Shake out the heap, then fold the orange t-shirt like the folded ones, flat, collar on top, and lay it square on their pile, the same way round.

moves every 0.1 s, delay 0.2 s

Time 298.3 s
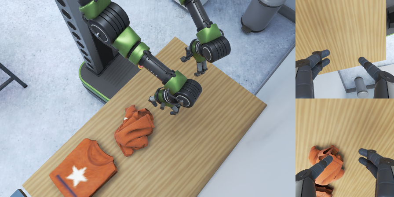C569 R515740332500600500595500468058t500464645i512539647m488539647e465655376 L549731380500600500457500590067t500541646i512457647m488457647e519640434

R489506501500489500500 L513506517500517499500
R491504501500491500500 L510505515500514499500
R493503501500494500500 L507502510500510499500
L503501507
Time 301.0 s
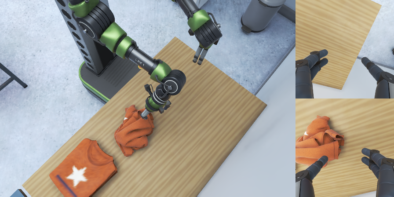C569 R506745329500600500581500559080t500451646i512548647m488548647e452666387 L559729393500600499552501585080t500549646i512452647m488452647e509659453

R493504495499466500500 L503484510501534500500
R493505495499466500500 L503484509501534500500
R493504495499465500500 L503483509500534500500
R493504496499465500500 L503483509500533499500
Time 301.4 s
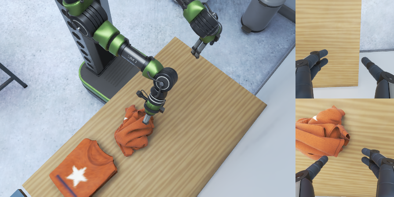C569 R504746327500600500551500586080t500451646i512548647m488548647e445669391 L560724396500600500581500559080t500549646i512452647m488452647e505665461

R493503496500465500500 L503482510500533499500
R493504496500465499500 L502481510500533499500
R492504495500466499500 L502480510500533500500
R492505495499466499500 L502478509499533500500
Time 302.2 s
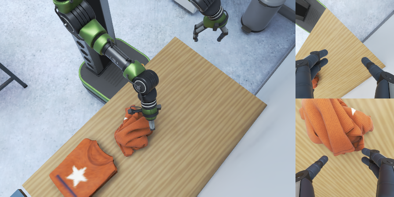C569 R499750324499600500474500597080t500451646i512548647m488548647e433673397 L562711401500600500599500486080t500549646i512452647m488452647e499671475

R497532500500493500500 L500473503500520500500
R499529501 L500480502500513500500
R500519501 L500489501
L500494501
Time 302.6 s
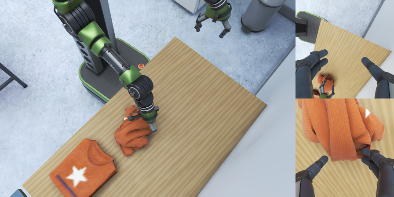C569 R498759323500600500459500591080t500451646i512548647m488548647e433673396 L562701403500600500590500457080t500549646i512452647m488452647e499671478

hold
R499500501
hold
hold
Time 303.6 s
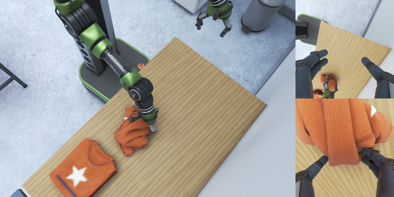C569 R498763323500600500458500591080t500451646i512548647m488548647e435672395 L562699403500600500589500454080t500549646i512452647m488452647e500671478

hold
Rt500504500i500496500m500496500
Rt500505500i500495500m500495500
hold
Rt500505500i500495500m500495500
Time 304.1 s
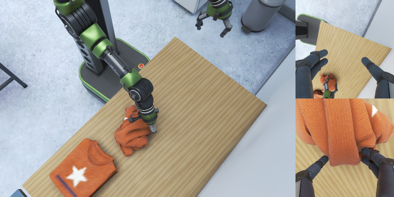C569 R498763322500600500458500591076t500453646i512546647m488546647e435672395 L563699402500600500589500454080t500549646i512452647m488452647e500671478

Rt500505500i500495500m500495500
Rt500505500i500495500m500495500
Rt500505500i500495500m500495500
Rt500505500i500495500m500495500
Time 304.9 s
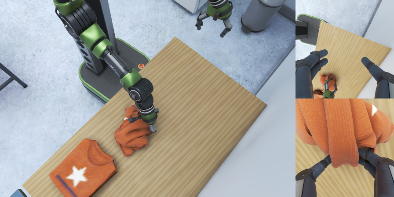C569 R498763322500600500458500591053t500464646i512535647m488535647e435672395 L563699402500600500589500454080t500549646i512452647m488452647e500671478

Rt500505500i500495500m500495500
Rt500505500i500495500m500495500
Rt500505500i500495500m500495500
Rt500506500i500495500m500495500
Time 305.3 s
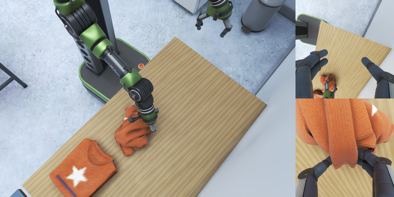C569 R498763322500600500458500591042t500470646i512530647m488529647e435672395 L563699402500600500589500454080t500549646i512452647m488452647e500671478

Rt500506500i500495500m500495500
Rt500506500i500495500m500495500
Rt500506500i500494500m500495500
Rt500506500i500494500m500495500
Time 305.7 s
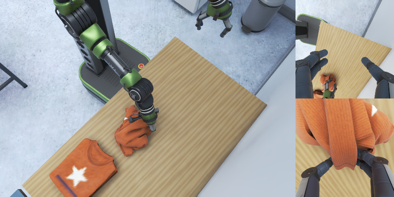C569 R498763322500600500458500591030t500477646i512524647m488524647e435672395 L563699402500600500589500454080t500549646i512452647m488452647e500671478

Rt500506500i500494500m500495500
Rt500506500i500494500m500495500
Rt500506500i500494500m500494500
Rt500506500i500494500m500494500
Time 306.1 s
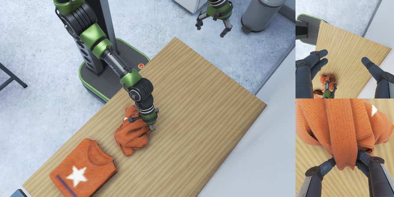C569 R498763322500600500458500591017t500484646i512518647m488518647e435672395 L563699402500600500589500454080t500549646i512452647m488452647e500671478

Rt500506500i500494500m500494500
Rt500506499i500494499m500494499
Rt500507499i500493499m500494499
Rt500507499i500493499m500494499
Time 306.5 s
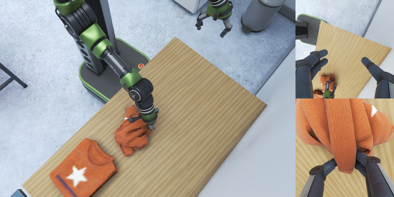C569 R498763322500600500458500591005t500490646i512512647m488512647e435672395 L563699402500600500589500454080t500549646i512452647m488452647e500671478

Rt500502499i500493499m500494499
Ri500497499m500493499
Rm500492499
Rm500492499
Rm500492499
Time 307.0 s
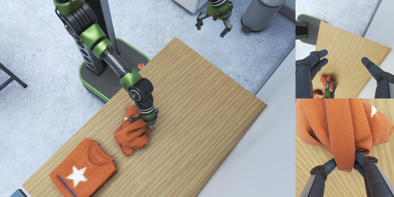C569 R498763322500600500458500591004t500489647i512509648m488510648e435672395 L563699402500600500589500454080t500549646i512452647m488452647e500671478

Rt500511495i500492497m500492496
Rt500524487i500482491m500482490
Rt500534478i500473485m500474484
Rt500536476i500472484m500471483
Rm500472483
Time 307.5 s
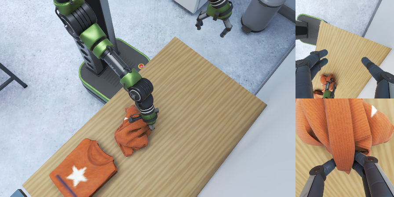C569 R498763322500600500458500591002t500489647i512509647m488507648e435672395 L563699402500600500589500454080t500549646i512452647m488452647e500671478

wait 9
R500493502499500499500
R500485502499500498500
R501474503498500497500
R502467503497500497500
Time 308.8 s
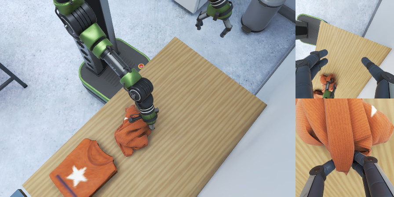C569 R498762323500600499458501591000t500490646i512507646m488506647e435672395 L563699402500600500589500454080t500549646i512452647m488452647e500671478

R503462504497500497500
R503460504497500497500
R503459504497500497500
R502460503497500496500
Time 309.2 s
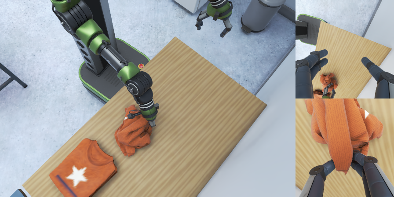C569 R499751323504600496458505591000t500490646i512507646m488506647e430673399 L562699402500600500589500454080t500549646i512452647m488452647e500671478

R503459503497500496500
R502461503497500497500i500474485
R502466503497500497500
R501473503
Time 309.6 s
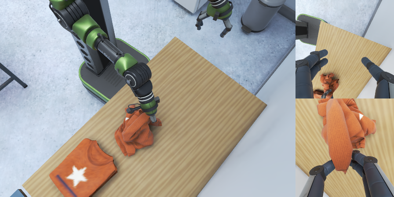C569 R500740324507599493459509591000t500490646i512507646m488506647e427674403 L563699402500600500589500454080t500549646i512452647m488452647e500671478

R500483502
hold
hold
hold
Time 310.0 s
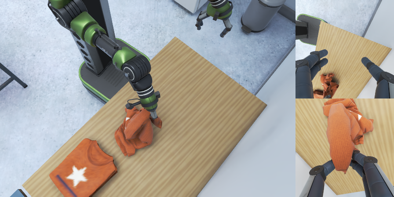C569 R501730324510599491459513590000t500490646i512507646m488506647e425675405 L562699402500600500589500454080t500549646i512452647m488452647e500671478

R500499501
hold
hold
hold
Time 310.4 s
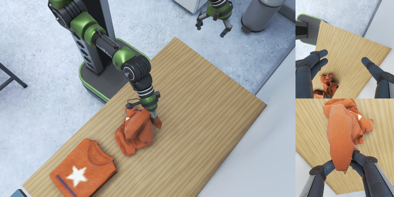C569 R501729324510599491459513590000t500490646i512507646m488506647e425675405 L563699402500600500589500454080t500549646i512452647m488452647e500671478

hold
hold
hold
hold
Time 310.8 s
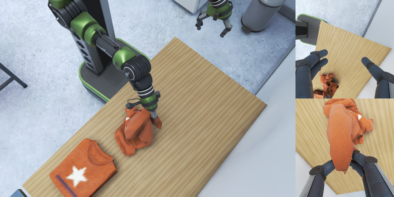C569 R501729324510599491459513590000t500490646i512507646m488506647e425675405 L563699402500600500589500454080t500549646i512452647m488452647e500671478

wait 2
R500498502
R500490502498500498500 L499499501498500501500
R502480503497500497500 L499499500497500502500
R503466504496500495500 L499498500495500503500
R505454505495500494500 L498497499493500503500
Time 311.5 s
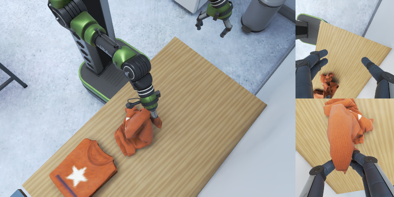C569 R501728325511599490459514590000t500490646i512507646m488506647e425675405 L562699402500600499589500454080t500549646i512452647m488452647e500671478

R505447506494500493500 L498497499492500504500
R506444506493500493500 L498497498491500504500
R506443505493500493500 L498497498491500504500
R506443505493500493500 L497497498491500505500
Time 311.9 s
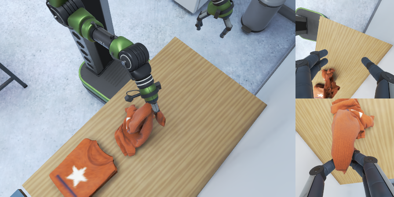C569 R503713326518597484460522589000t500490646i512507646m488506647e422675407 L562699401496600492589500454080t500549646i512452647m488452647e499672479

R505444505493500492500 L497498498491500505500
R505444505493500492500 L498497498491500505500
R505444505493500492500m500473484 L498497497491500504500
R505443505493500492500 L497497497492500504500
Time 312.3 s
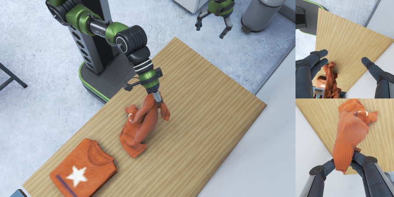C569 R505697327525594477462531587000t500490646i512507646m488506647e421675408 L561698400491598483589500454080t500549646i512452647m488452647e499672481

R505444505493500492500 L497498497492500505500
R505444505493500492500 L497498497491500505500
R505443505492500492500 L497498497491500505500
R504443505492500492500 L497497497491500505500
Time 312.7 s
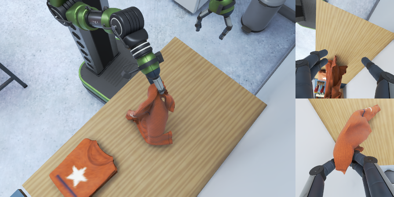C569 R508676328534589469466543584000t500490646i512507646m488506647e422675408 L560697399485595472589501454080t500549646i512452647m488452647e499673483

R504443505492500492500 L497497497491500505500
R504444505493500492500 L496497497491500505500
R504444504493500492500 L496497497491500505500
R504444504493500492500 L496497497491500505500
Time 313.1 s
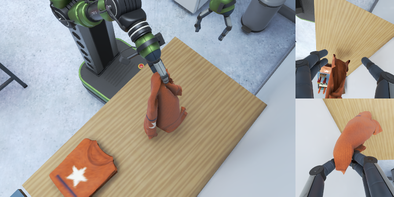C569 R510657329542582461471553580000t500490646i512506646m488506647e426675405 L560696397480591463589501454080t500549646i512452647m488452647e498673485

R504444504492500491500 L496498496491500505500
R504443505492500491500 L496498496491500505500
R504444505492500491500 L496498496491500505500
R504444504492500492500 L496498496491500505500
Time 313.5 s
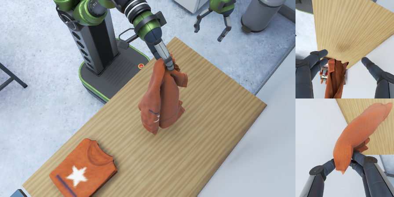C569 R511638330550574455476562575000t500490646i512506646m488505646e432673401 L558696395474585454589502454080t500549646i512452647m488452647e497673487

R504444504492500491500 L496498495491500505500
R503445504492500491500 L496498495491500504500
R502453504493500493500 L496498496492500504500
R502463503495500494500 L496498498493500503500
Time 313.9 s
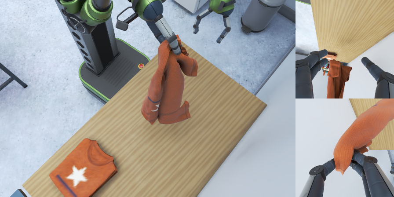C569 R513619331556564448483571569000t500490646i512506646m488505646e442671396 L557695393470578446588502453080t500549646i512452647m488452647e497674488

R501477502 L497499499
R500488502498500498500 L498499500
hold
hold
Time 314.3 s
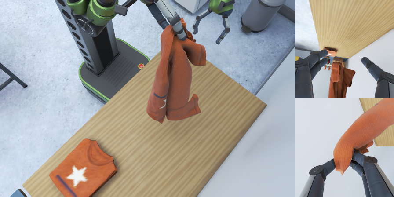C569 R514608332560558445487575565000t500490646i512506646m488505646e449668392 L556695392467573440588502453080t500549646i512452647m488452647e496674489

hold
hold
hold
hold
